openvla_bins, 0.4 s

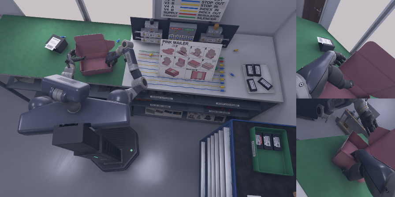R -291 -271 1490, -19 41 89, -95 17 -27, 3, tips 17 44 120, 22 62 124, 4 61 123, -12 61 121, -27 62 109. L -497 -329 1356, 58 -56 59, 79 58 -23, 70, tips 15 -5 124, 22 -92 125, 4 -90 125, -12 -88 122, -27 -91 109. Base. Camera 2140, -1 -38 -92

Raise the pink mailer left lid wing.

128 128 128 128 128 128 0 128 128 128 128 128 128 128 128 128 128 128 128 128 128 128 146 118 130 128 124 121 174 128 129 128 127 130 128 128 129 128 127 126 128 128 127 127 128 128 128
